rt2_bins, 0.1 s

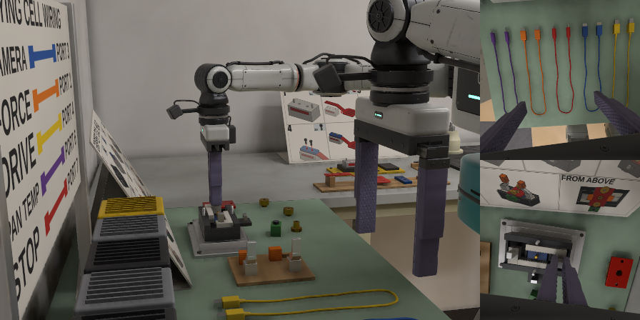R 565 -326 77, 0 -1 -100, 9 -100 1, 9. L 373 240 181, 0 0 -100, 17 -99 0, 128. Base. Camera 596 852 420, -7 -97 -21, -100 8 -2

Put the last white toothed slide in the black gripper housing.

0 128 128 126 128 128 128 255 128 128 128 128 128 128 0 128 128 128
